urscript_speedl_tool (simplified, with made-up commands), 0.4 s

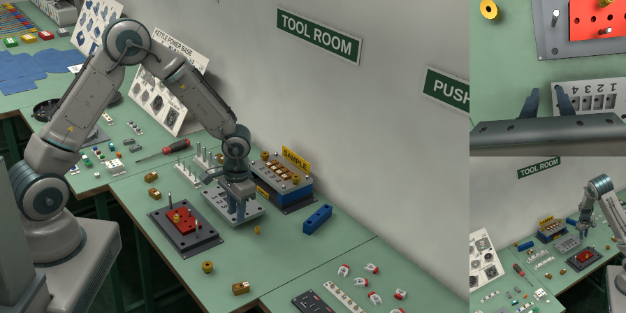R 2 877 1101, 0 100 0, -55 0 83, 30. Base. Camera 943, 0 53 85, 100 0 0

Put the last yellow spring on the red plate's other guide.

speedl(in_tool([-0.098, -0.070, 0.050, 0.00, 0.00, 0.00]), a=5)
rq_move(186)
set_base([0.000, 0.000, 0.000])
